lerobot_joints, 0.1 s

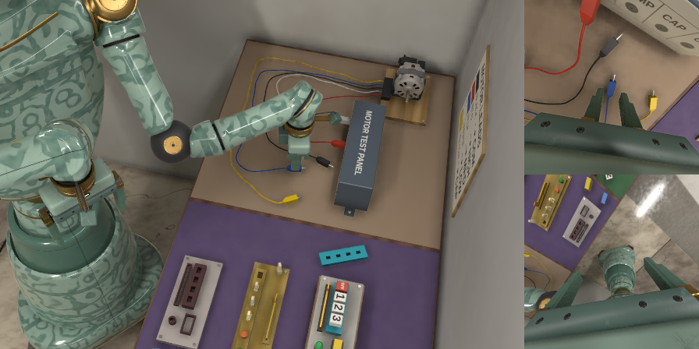R joints 115 16 -97 100 -104 103 -129, 411 -15 1119, 0 0 -100, 0 -100 0, 110. L joints 48 -7 71 94 93 126 114, 368 504 843, 0 0 -100, 80 -60 0, 29. Torso joints 364. Base. Camera 1050 -156 2086, -45 37 -81, 61 79 2
{"right_j1.pos": 114.8, "right_j2.pos": 15.6, "right_j3.pos": -96.7, "right_j4.pos": 100.4, "right_j5.pos": -104.3, "right_j6.pos": 103.2, "right_j7.pos": -129.3, "right_grip.pos": 100, "left_j1.pos": 47.9, "left_j2.pos": -6.8, "left_j3.pos": 71.2, "left_j4.pos": 94.4, "left_j5.pos": 92.9, "left_j6.pos": 125.8, "left_j7.pos": 114.1, "left_grip.pos": 26, "t1.pos": 364.2, "forward.pos": 0.0, "left.pos": 0.0, "turn_left.pos": 0.0}

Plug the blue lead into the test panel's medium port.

{"right_j1.pos": 114.8, "right_j2.pos": 15.5, "right_j3.pos": -96.7, "right_j4.pos": 100.3, "right_j5.pos": -104.3, "right_j6.pos": 103.2, "right_j7.pos": -129.3, "right_grip.pos": 100, "left_j1.pos": 46.9, "left_j2.pos": -6.5, "left_j3.pos": 71.3, "left_j4.pos": 93.1, "left_j5.pos": 95.1, "left_j6.pos": 124.2, "left_j7.pos": 115.9, "left_grip.pos": 26, "t1.pos": 364.2, "forward.pos": 0.0, "left.pos": 0.0, "turn_left.pos": 0.0}
